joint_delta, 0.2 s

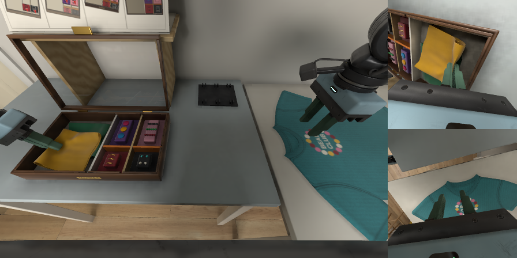R joints 138 62 -90 117 -79 97 -33, 456 -295 114, 1 1 -100, 100 -1 1, 36. L joints 115 85 -83 103 -63 80 -165, 441 406 33, -1 -50 -87, 1 87 -50, 3. Torso joints 296. Base. Head 0 52. Camera 223 0 390, 62 0 -78, 0 -100 0

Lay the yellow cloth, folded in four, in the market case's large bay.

L500500500500500500500513 B500500500 E500500
